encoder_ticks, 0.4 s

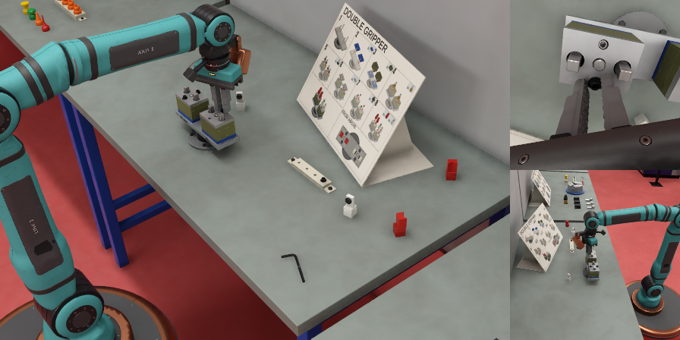R joints -3 -8 105 0 82 -21, 578 22 124, 0 0 -100, -41 91 0, 15. Base. Camera -164 -1333 1119, 41 67 -62, 82 -57 -8
2019,1961,3243,2047,2987,1805,15,0,0,2048

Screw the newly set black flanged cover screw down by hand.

2019,1961,3243,2046,2986,1107,15,0,0,2048
